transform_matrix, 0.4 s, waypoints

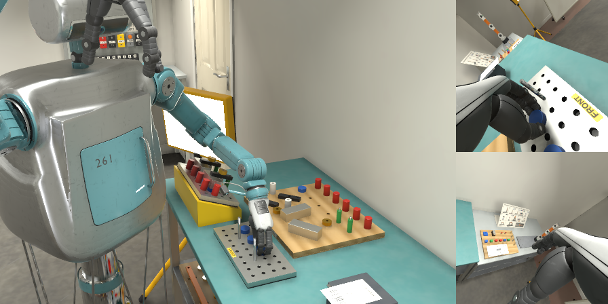R 452 -281 661, 0 0 -100, 100 0 0, 96, tips 15 -12 123, 21 106 124, 4 106 125. L 358 271 35, 0 0 -100, -79 61 0, 21, tips 14 -28 124, 24 -63 126, 7 -65 125. Base. Camera 896 -704 767, -51 78 -37, 84 54 -2
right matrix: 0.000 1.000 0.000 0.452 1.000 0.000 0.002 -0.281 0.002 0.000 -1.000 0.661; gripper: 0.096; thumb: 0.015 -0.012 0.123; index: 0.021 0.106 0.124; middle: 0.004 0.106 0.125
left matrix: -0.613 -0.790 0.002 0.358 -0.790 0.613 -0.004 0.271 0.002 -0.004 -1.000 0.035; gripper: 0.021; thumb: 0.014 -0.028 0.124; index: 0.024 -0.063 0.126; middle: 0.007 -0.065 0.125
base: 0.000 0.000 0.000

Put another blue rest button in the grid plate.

right matrix: 0.000 1.000 0.000 0.452 1.000 0.000 0.002 -0.280 0.002 0.000 -1.000 0.661
left matrix: -0.614 -0.790 0.000 0.357 -0.790 0.614 0.000 0.272 0.000 0.000 -1.000 0.034; gripper: 0.025; thumb: 0.014 -0.026 0.124; index: 0.024 -0.066 0.126; middle: 0.007 -0.067 0.125
